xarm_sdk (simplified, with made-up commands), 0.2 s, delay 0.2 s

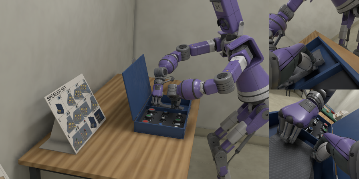R 539 174 31, 0 0 -100, 21 98 0, 0, tips 17 43 122, 19 58 125, 4 56 125, -12 51 121. L 423 198 29, -5 -24 -97, 20 95 -24, 0, tips 14 -37 125, 20 -51 126, 3 -50 126, -13 -47 122. Base. Camera 648 2037 771, 2 -95 -32, -100 -4 4
right.set_servo_cartesian([538.6, 174.3, 31.2, 179.8, 0.1, 168.1])
right.set_gripper_position(0)
right.move_thumb(16.7, 42.8, 121.7)
right.move_index(18.9, 57.7, 125.2)
right.move_middle(3.9, 56.4, 125.3)
right.move_ring(-12.3, 51.3, 121.3)
left.set_servo_cartesian([423.1, 198.2, 29.3, -166.1, -0.1, 168.1])
left.set_gripper_position(0)
left.move_thumb(13.8, -37.2, 125.3)
left.move_index(20.0, -51.4, 125.6)
left.move_middle(2.9, -50.4, 126.3)
left.move_ring(-12.5, -47.5, 121.8)
base.move(0.0, 0.0, 0.0)

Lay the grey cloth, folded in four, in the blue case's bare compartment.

right.set_servo_cartesian([539.0, 174.0, 30.6, 179.8, 0.1, 168.0])
right.set_gripper_position(188)
right.move_thumb(15.1, 27.5, 124.7)
right.move_index(21.1, 65.8, 125.1)
right.move_middle(3.5, 65.4, 124.9)
right.move_ring(-12.3, 61.8, 121.5)
left.set_servo_cartesian([423.0, 198.2, 29.1, -166.1, -0.1, 168.2])
left.set_gripper_position(180)
left.move_thumb(15.4, -28.1, 123.8)
left.move_index(20.8, -67.7, 125.4)
left.move_middle(4.1, -64.7, 124.8)
left.move_ring(-12.6, -65.8, 122.8)
base.move(0.2, 0.1, 0.0)
